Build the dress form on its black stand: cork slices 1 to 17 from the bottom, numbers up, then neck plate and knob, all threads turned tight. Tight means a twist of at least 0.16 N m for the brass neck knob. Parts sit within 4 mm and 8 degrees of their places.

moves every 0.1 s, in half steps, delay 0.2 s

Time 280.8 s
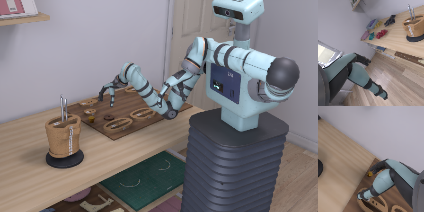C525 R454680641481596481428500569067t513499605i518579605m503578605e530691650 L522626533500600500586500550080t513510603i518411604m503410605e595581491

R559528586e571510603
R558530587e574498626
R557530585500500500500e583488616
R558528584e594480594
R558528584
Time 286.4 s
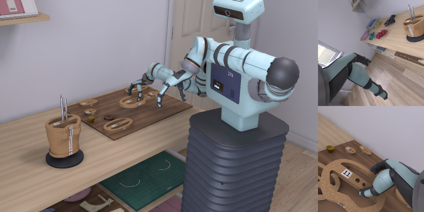C525 R481694692482597481428500569054t513506605i517573606m503572605e571683704 L522626534500600500586500550080t513510603i518411604m503410605e595581491

R449438432
R454438430
R457438428
R457436428501500502500e402510332
R460436428e415496293
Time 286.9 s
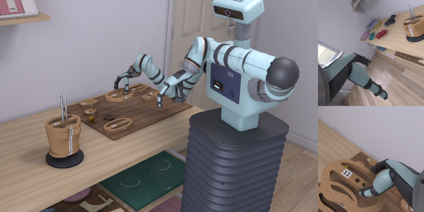C525 R465678674482597481428500569054t513506605i517573606m503572605e538688690 L522626534500600500586500550080t513510603i518411604m503410605e595581491

R464438424e429470320
R466438423502500499500e442452367
R464438426e449444405
R462438427e455444427
R460438428e460440433
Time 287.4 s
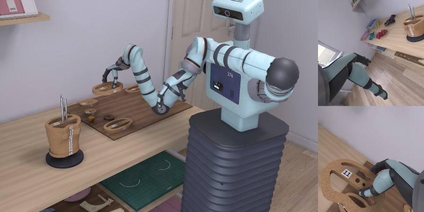C525 R454662653482597481428500569054t513506605i517573606m503572605e516683645 L522626533500600500586500550080t513510603i518411604m503410605e595581491

R460438428e468438435
R460442424e472438442
R457446423
R455452422t500519498i500486499
R450458423
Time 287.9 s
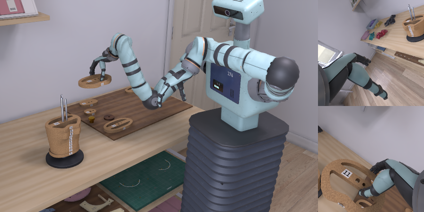C525 R442646632483597482428500569054t513506605i517573606m503572605e506666625 L522626533500600500586500550080t513510603i518411604m503410605e595581491

R447468422
R444476419
R442484420e470442503
R443492422e469438506
R452496435e475442505
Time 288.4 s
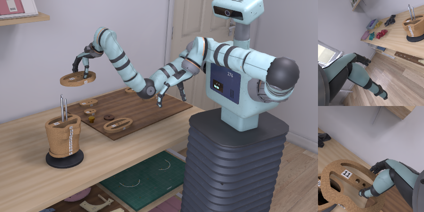C525 R428636610483597483428500570054t512506605i518573605m503572605e499649618 L522626533500600500586500550080t513510603i518411604m503410605e595581491

R465496453
R482496476
hold
Rt503519498m500495500
hold
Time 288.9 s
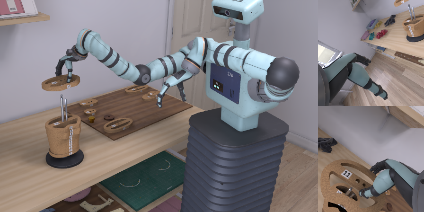C525 R416635594482597483428499569054t512506605i518573605m503572605e493635618 L522626533500600500586500550080t513510603i518411604m503410605e595581491

hold
hold
R502498503
R503498505
R503498505
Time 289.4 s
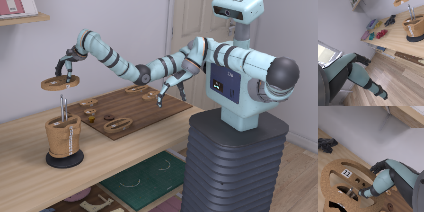C525 R416635594482597482428500569054t513506605i518573605m503572605e493636619 L522626533500600500586500550080t513510603i518411604m503410605e595581491

hold
hold
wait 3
R504518503
R504538503
R504542503498498501500
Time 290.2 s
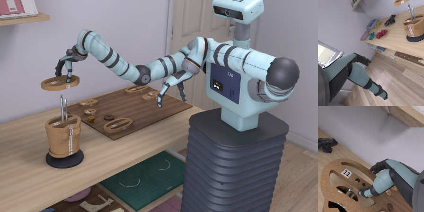C525 R416635594482597482428500569054t513506605i518573605m503572605e493636619 L522626533500600500586500550080t513510603i518411604m503410605e595581491

R504538503
R504528503
R503518501
R503514501
R504512503
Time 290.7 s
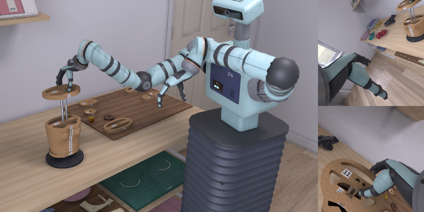C525 R416646594482596481427500569054t513506605i518573605m503572605e495644621 L522626533500600500586500550080t513510603i518411604m503410605e595581491

R502510503
R502508503t500519498
R501506502
R500504500
R501504502
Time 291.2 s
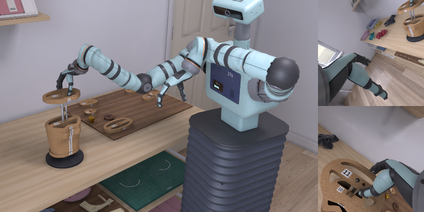C525 R416650595482596481427500569054t513506605i518573605m503572605e496647622 L522626533500600500586500550080t513510603i518411604m503410605e595581491

R503504501
hold
hold
hold
hold
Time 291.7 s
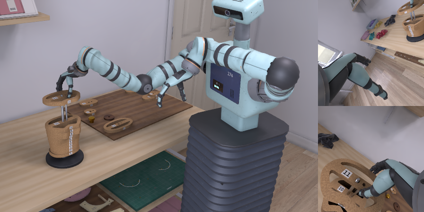C525 R416652594482596481427500569054t513506605i518573605m503572605e496647622 L522626533500600500586500550080t513510603i518411604m503410605e595581491

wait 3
R504504503
R504516503
R502532503502500499500
R502546503
R504562503e504530520
R504574503e505534525
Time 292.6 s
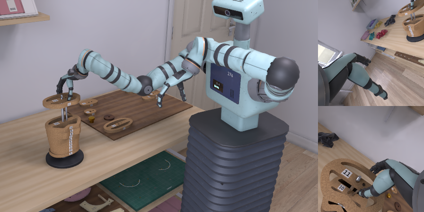C525 R416656594482597481427500569054t513506605i518573605m503572605e496650623 L522626533500600500586500550080t513510603i518411604m503410605e595581491

R502566503
R502550503
R504532503
R503520501t500515499i499490499m500496499
R501510502t500505500i500497500m500499500
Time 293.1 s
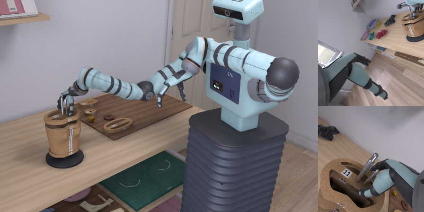C525 R416673594482597482427500569054t513506605i518573605m503572605e498658627 L522626533500600500586500550080t513510603i518411604m503410605e595581491

R502502503t500499500i500501500m500501500
R504498503t500499500i500501500m500501500
Rt500499500i500502500m500502500
Rt500498500i500502500m500503500
Rt500496500i500504500m500506500
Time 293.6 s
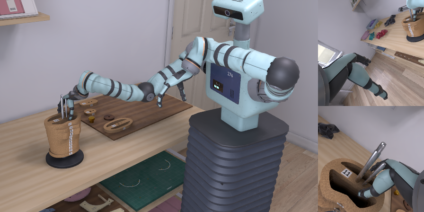C525 R416676594482597482427500569057t513504605i518574605m503573605e499659628 L522626533500600500586500550080t513510603i518411604m503410605e595581491

hold
Rt499498500m500503500
R501488502
R502470503
R511462512
R527470524
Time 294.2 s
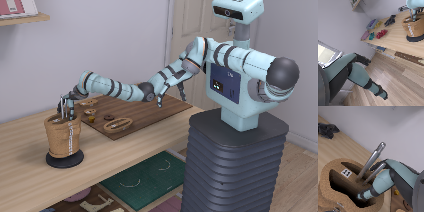C525 R416676594482597482427500569067t513500605i518579605m503579605e499659628 L522626533500600500586500550080t513510603i518411604m503410605e595581491

R543480545
R558486564
R569492574e540560523
R570500580e543558529
R566512582502500499500t500501500i500498500m500499500e546554529
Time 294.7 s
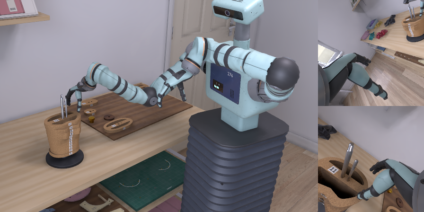C525 R425669603482596481427500568067t513500605i518579605m503579605e504667629 L522626533500600500586500550080t513510603i518411604m503410605e595581491

R561522581t500506500i500495500m500498500e547552536
R556532581t500501500i500499500m500499500e548550544
R551542579502498499500
R546550579
R545552580
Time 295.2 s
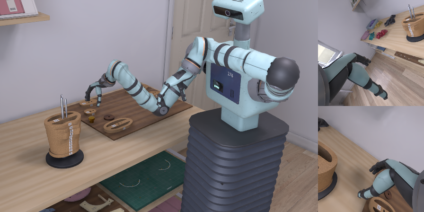C525 R442674625482596481427499568062t513503605i518576605m503578605e517682639 L522626533500600500586500550080t513510603i518411604m503410605e595581491

R544552579499498498500e553534587
R543552577e554526605
R543554577502498499500e563518600
R545554576502498499500e572512579
R540548567499498498500
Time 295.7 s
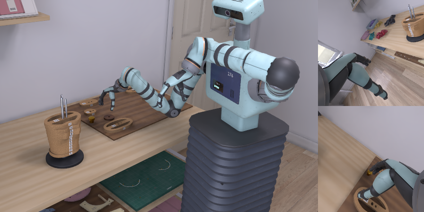C525 R454689646482596480426500567064t512501605i518577605m503578605e533693662 L522626533500600500586500550080t513510603i518411604m503410605e595581491

R533542555
R527536544
R519530535
R516528528
R515528526
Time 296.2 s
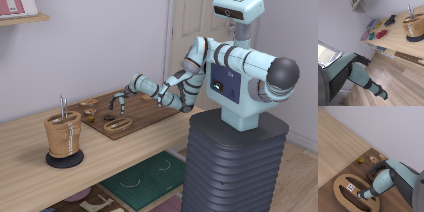C525 R463702663483597480425500566064t512501605i518577605m503578605e551694680 L522626533500600500586500550080t513510603i518411604m503410605e595581491

R512520518
R507508508
hold
hold
hold
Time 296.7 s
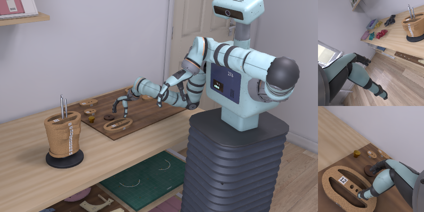C525 R466708669483597481425500566064t512501605i518577605m503578605e557693685 L522626534500600500586500550080t513510603i518411604m503410605e595581491

hold
hold
R502498499
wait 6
R503518498500502500500
R504538495500506500500e512498505
R505536497e512498505
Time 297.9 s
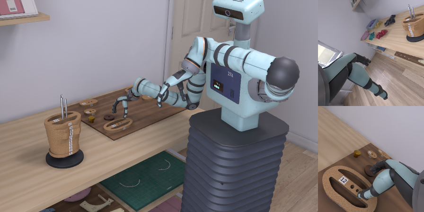C525 R466709668483597481425500566064t512501605i518577605m503578605e557693685 L522626533500600500586500550080t513510603i518411604m503410605e595581491

R504526500501502502500t500502500i500498500m500498500e508500502
R502520499m500499500e505500502
R500516500t501509500i500493500m500496500e503500501
R503508501t500501500i500498500m500499500e501500502
Ri500501500
